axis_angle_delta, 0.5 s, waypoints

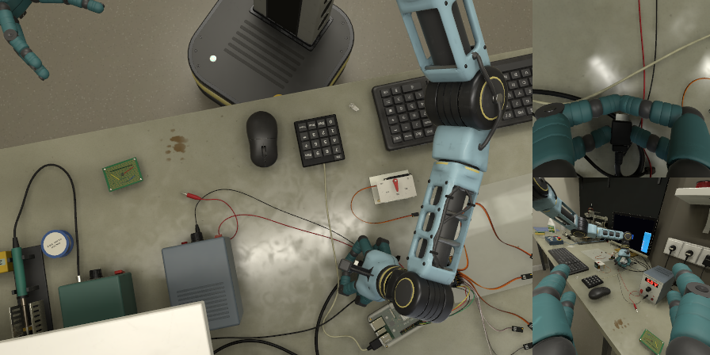R 413 -89 295, -2 100 -7, 99 3 15, 112, tips 19 -66 131, 19 66 131, -19 66 131, -19 -66 131. L 444 482 20, 3 -37 -93, -97 -22 6, 0, tips 19 4 108, 19 -5 110, -19 -16 108, -19 15 108. Camera 494 322 1003, -10 -7 -99, -56 83 0

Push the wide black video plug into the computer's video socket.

right position: 0.0 0.0 0.0
left position: 1.5 1.8 0.6; rotation: -0.02 -0.04 1.00 34.0; thumb: 0.0 -1.2 -1.1; index: 0.0 1.9 -2.0; middle: 0.0 1.8 -1.5; ring: 0.0 -1.8 -1.5
